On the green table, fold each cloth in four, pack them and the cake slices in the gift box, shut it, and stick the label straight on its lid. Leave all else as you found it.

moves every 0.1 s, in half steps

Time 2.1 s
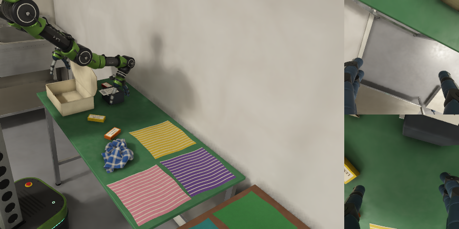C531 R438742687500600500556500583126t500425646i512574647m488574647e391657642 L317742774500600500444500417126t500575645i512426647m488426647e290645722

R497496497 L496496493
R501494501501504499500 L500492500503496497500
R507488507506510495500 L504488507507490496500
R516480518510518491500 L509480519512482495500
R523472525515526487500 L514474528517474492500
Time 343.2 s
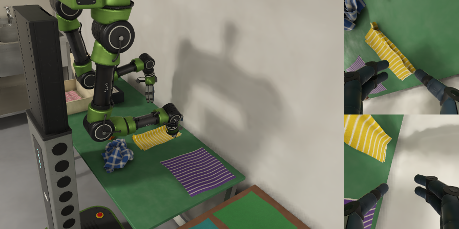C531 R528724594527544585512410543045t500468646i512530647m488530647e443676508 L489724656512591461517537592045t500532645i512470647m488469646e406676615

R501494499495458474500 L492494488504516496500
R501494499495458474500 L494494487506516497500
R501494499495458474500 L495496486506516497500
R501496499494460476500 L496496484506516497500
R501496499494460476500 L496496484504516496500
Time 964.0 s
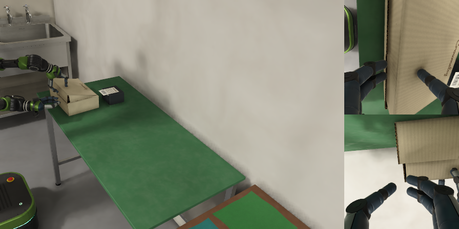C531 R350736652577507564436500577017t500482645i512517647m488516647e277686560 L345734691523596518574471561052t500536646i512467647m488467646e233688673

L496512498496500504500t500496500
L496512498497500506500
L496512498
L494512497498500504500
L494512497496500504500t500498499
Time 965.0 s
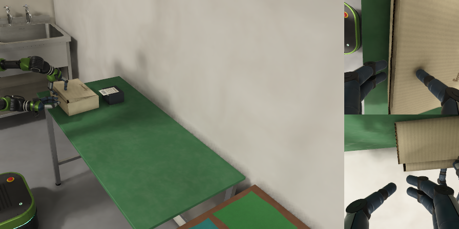C531 R350736651577507564436500577017t500482645i512517647m488516647e277686560 L344739690518597514576477562050t500534645i512467647m488467646e234688673

L499512499
L497514497499500501500
L499514499
L497512500
L497512500
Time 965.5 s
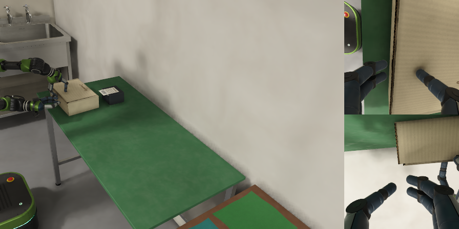C531 R350736652577507564436501577017t500482645i512517647m488516647e277686560 L344742690517598513576479562050t500534645i512467647m488467646e235688673

L496512498t500500501
L496512498
L497510500
hold
Lt500500499
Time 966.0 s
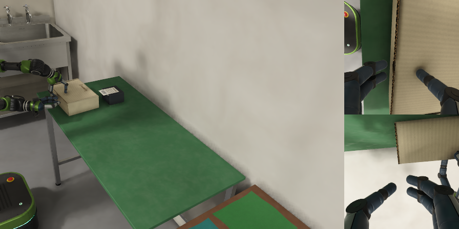C531 R350736651577507564436500577017t500482645i512517647m488516647e277686560 L344743690517598513576478562050t500534646i512467647m488467646e235688673

hold
hold
hold
L499496499
L497488500t500500501
L497474500
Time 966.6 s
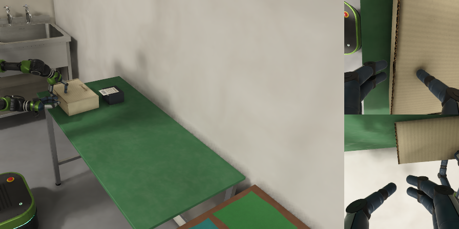C531 R350736652577507564436500577017t500482645i512517647m488516647e277686560 L344743689517598513576479562050t500534645i512467647m488467646e235688673

L497464500
L494458500
L490458501
L489458502
L487460504
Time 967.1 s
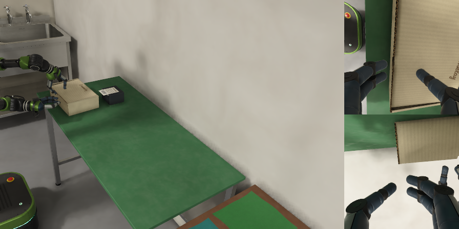C531 R350736651577507564436500577017t500482645i512517647m488516647e277686560 L343736690517598513576479562050t500534646i512467647m488467646e234688673

L489466502
L490474501
L493484501
hold
hold
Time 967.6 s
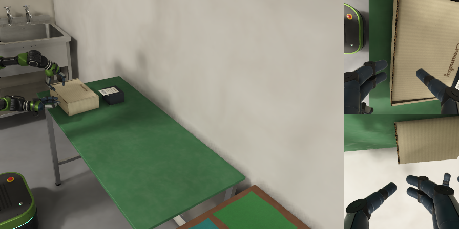C531 R350736652577507564436500577017t500482645i512517647m488516647e277686560 L341730690517598513576479562050t500534646i512467647m488467646e233688673

hold
R499496499498502507500t500496501i500504500m500505500 L491496502499496501500t500495500i500504500m500504500
R500492494497502514500 L486492505496490501500i500505500m500505500
R502486493493504525500t500496500i500504499 L475488512490482501500t500494500i500505500
R503482492491506532500 L468484516487478501500t500494500i500505500m500505500
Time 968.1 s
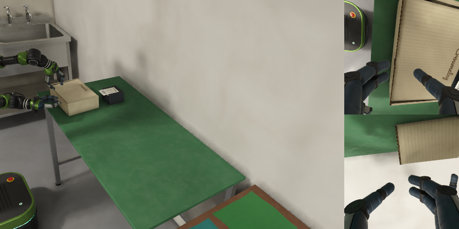C531 R351735651577516562437496578025t500479646i512520647m488520647e276685557 L339729691515598511572481567041t500529646i512472647m488471646e232688673

R503480492491506538500m500501500 L462484518486476499500t500494500i500505500m500505500
R503480492491506541500 L461482519487474501500t500494500i500505500m500505500
R503480494491506541500 L461484519486474502500t500494500i500505500m500505500
R503480494491506541500 L462484521486472502500t500494500i500505500m500505500
R505480493495504542500 L458482522484470501500t500494500i500505500m500505500
